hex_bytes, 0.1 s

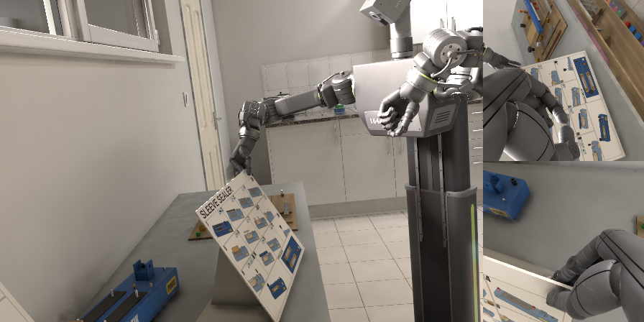R -21 283 1318, 24 72 -65, -84 49 23, 0, tips 13 32 104, 19 42 106, 4 43 104, -10 43 102, -24 40 92. L 310 168 970, -48 82 -31, 26 -21 -94, 0, tips 15 -31 90, 16 -48 92, 5 -37 63, -9 -34 56, -18 -33 50. Base. Camera 535, -2 18 98, 99 13 0

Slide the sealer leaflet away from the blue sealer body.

87E80385681A7E97F4FFF800800800800800800800800800800800800800800800800800800800800800FE4800800800800800800800800800800800800800800800800800800
